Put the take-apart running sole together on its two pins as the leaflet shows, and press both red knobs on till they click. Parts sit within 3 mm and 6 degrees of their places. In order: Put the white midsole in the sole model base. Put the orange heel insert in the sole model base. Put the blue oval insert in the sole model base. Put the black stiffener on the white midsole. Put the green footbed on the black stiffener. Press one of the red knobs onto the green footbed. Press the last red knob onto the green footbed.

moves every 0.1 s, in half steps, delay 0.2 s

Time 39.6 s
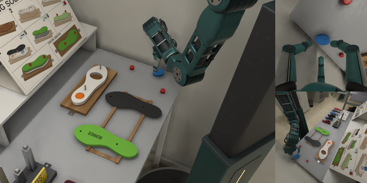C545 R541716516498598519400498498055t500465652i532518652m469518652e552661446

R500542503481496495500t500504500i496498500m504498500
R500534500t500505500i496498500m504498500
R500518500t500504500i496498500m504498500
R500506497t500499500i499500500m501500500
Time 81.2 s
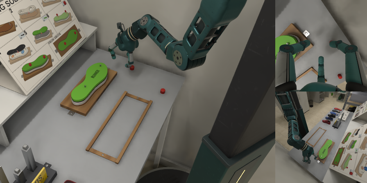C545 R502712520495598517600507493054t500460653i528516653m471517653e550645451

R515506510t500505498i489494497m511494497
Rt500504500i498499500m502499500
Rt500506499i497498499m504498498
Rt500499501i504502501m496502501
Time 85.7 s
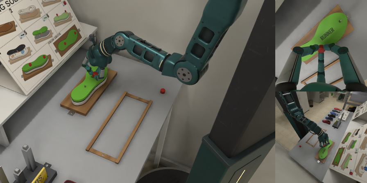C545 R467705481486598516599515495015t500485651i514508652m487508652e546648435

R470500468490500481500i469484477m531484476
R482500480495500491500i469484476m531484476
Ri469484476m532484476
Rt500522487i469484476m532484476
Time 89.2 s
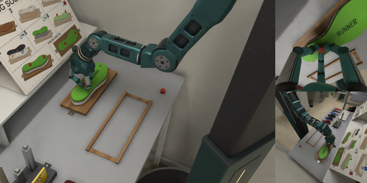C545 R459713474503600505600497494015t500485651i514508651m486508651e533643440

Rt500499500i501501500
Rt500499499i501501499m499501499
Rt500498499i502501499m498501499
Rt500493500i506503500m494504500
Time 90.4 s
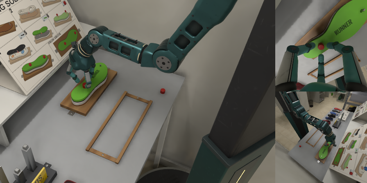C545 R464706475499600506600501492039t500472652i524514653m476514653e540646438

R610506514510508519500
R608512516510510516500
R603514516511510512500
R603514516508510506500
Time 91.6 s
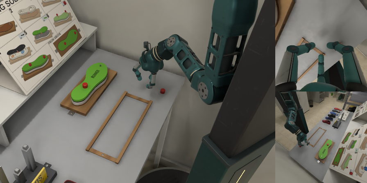C545 R531713485496600508596506472039t500472652i524514653m476514653e565648412

R552510509489504494500
R525504505
hold
R500500500
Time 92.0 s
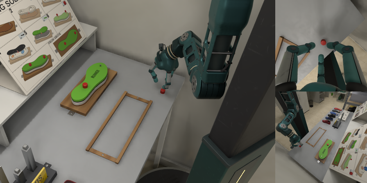C545 R543715487499600500595501469039t500472652i524514653m476514653e562649416

hold
R500508500t500505500i495497500m505497500
R500524500
R502538501500502500500t500505500i495497500m505497500
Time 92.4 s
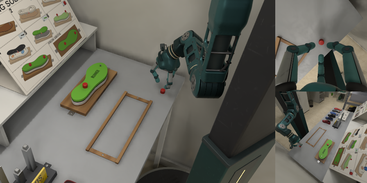C545 R543715486500600500595500469038t500473652i523513653m476514653e562649416

R502544501t500505500i495497500m505497500
R500542500t500505500i495497500m505497500
R500532500501500498500t500505500i495497500m505497500
R500520500t500505500i495497499m505497499
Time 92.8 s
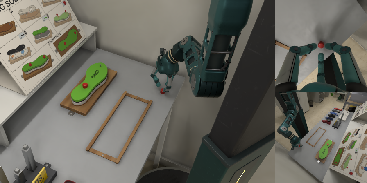C545 R543724487500600499595500468023t500480652i517510653m483510653e562649418

R501510498t500502500i499499499m501499499
Rt500508496i489493494m513493493
Rt500518490i477487485m524486484
Rt500526484i469482476m532481475
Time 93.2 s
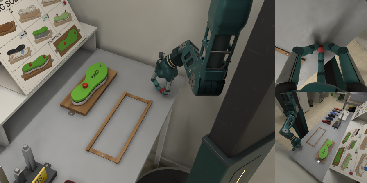C545 R544726487501600500595499468018t500482653i514508652m485509652e562649418

Rt500525485
Rm531482476
hold
R498500499
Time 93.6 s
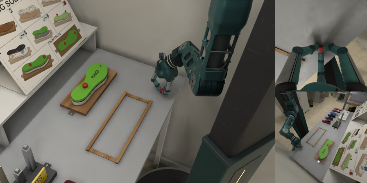C545 R544727487501600500595499468015t500484652i513507651m486508652e562649418

hold
hold
R500484500
R499466502502500501500
R492440504507500503500
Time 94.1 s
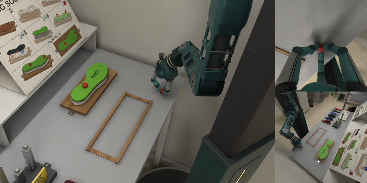C545 R543724486500600500595500468015t500484652i513507651m486508652e562649417

R482422506513498506500
R458422510519496508500
R434436518522496510500
R414458523520496514500
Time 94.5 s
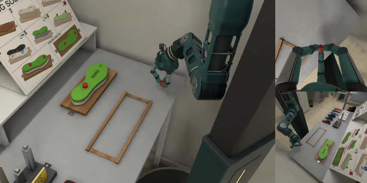C545 R537709488496599511595507470015t500484652i513507651m486508652e563649412

R403476527516498515500
R399490529511498514500
R398498530507496511500
R399500532498496506500
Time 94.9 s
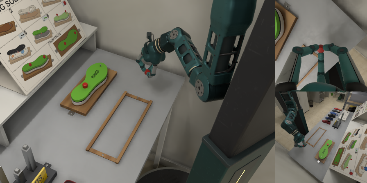C545 R519705494487597521595518473015t500484652i513507651m486508652e566649415

R398500533490496500500i471484478
R397500532485496493500
R397502532483496489500
R397502532480496486500
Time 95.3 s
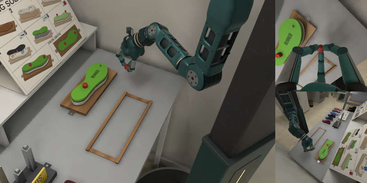C545 R497705500488598515596516475015t500484652i513507651m486508652e557649432

R399500532480496484500
R416498524486498486500
R439498518491498492500
R468498508
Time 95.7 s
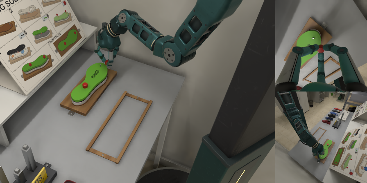C545 R475705507500600501597500476015t500484652i513507651m486508652e538642452

R492498501500500500500
hold
Rm530481477
R500502503
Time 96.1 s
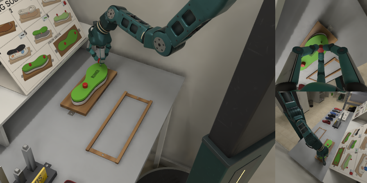C545 R473705507500600500597500476015t500484652i513507651m486508652e534639455

R499514507
R500524513
R500524510
R502520504
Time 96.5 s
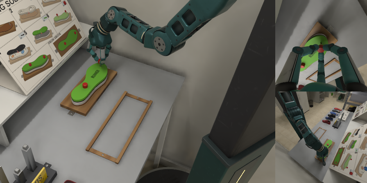C545 R473709509500600500597500476015t500484652i513507651m486508652e534639457

R502518501
R500514500t500525485m530481477
Rm530481477
R501504498m530481477
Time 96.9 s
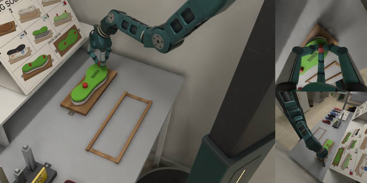C545 R473712509500600500597500476015t500484652i513507651m486508652e533638458

Rm530481477
Rm530481477
Rm530481477
R501510498500500500500m530481477
R501520498m530481477
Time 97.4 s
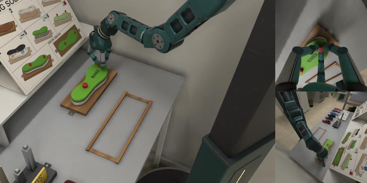C545 R473712509500600500597500476015t500484652i513507651m486508652e533638458

R501526498i471484479m530481477
R501530498m530481478
R501530498t500523486i470483477m531482477
R501528498
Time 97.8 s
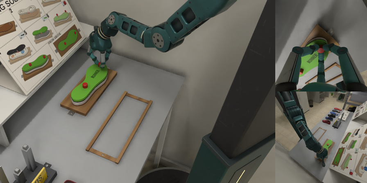C545 R473713510499600501597501476015t500484651i512507651m486508651e532637459

R501516498
R501506498
R501500498
R501496498
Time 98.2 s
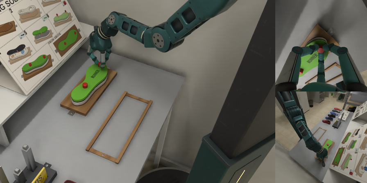C545 R473713510500600500597500476015t500484651i512507651m486508651e532638458

R501496498
R501496498
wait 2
R501498498t500513494i484491490m517490490
R501500498t500499500i499500500m501500500
Ri501500500m499500500
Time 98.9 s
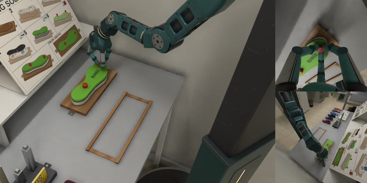C545 R473712509500600500597500476016t500483652i513507651m486508652e533638458

Rt500499500i501501500m499501500
Rt500499499i501501499m499501499
Rt500498499i502501499m498501499
Rt500493500i507504500m494503500
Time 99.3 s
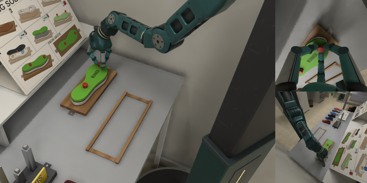C545 R473712509500600500597500476020t500480652i515509652m484509652e533638458

Rt500492501i507504501
Rt500496501
R499488502502498501500m498501501
R499470502505498504500
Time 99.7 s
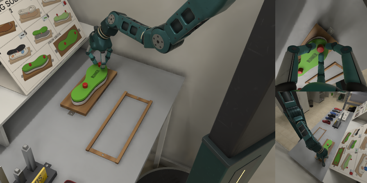C545 R473712509500600500597500476034t500473652i521512652m479512652e533638458

R503458500510494510500
R505456497515486517500
R507456495522482520500
R506456492524482522500
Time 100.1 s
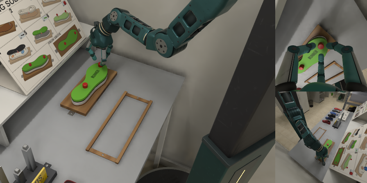C545 R473705509493600506598509482035t500474652i522513652m478513653e538642453

R509458489525484520500
R512460489526484521500
R514462489528482520500
R517464485528482520500
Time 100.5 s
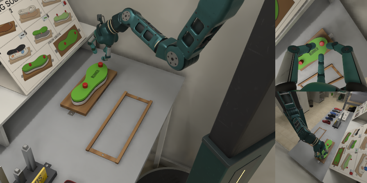C545 R475694507473593525596528500035t500474652i522513652m478513653e548647443

R518466484529484518500
R521468481529486518500
R522468479529486518500
R523470478529486516500
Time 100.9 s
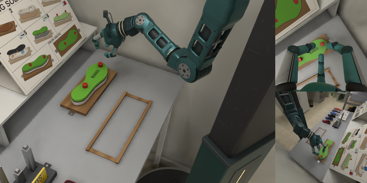C545 R478687505459583538591537516035t500474652i522513652m478513653e557649432

R525472476530486514500
R526474477531488515500
R524478481529490516500
R518482484524492512500
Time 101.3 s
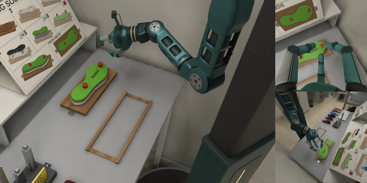C545 R484680499445565552583542536035t500474652i522513652m478513653e565649421

R512488489516494505500
hold
R500500500502500501500
hold
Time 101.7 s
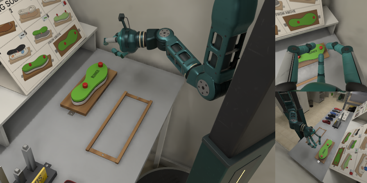C545 R486677498441558556580541543035t500474652i522513652m478513653e567649416

hold
hold
hold
hold
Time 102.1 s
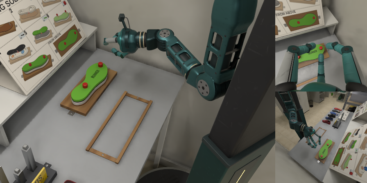C545 R486677498441557556580542543035t500474652i522513652m478513653e567649416

hold
hold
hold
hold
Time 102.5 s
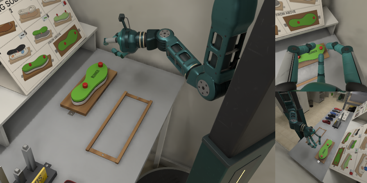C545 R486677498441558556580541543035t500474652i522513652m478513653e567649416

hold
hold
hold
hold
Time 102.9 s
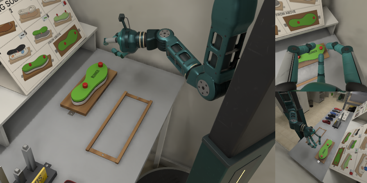C545 R486677498441558556580541543035t500474652i522513652m478513653e567649416

done
